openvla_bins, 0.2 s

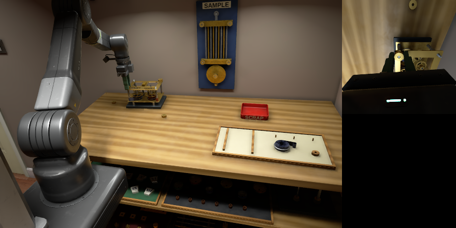R -223 -143 1301, 9 88 47, 10 -48 87, 22. Base. Camera 592, -8 -88 -47

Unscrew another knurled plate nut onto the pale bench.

128 128 128 121 48 85 0 128 128 128
